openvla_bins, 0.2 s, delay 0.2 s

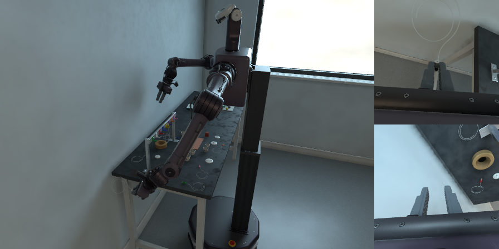R -198 -173 1717, -42 86 28, 63 51 -59, 28. L -240 307 1114, -62 45 64, 23 -67 70, 8. Base. Camera 885, 1 -90 -44

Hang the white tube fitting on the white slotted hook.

154 116 155 139 132 126 66 152 117 149 169 118 108 1 128 128 128
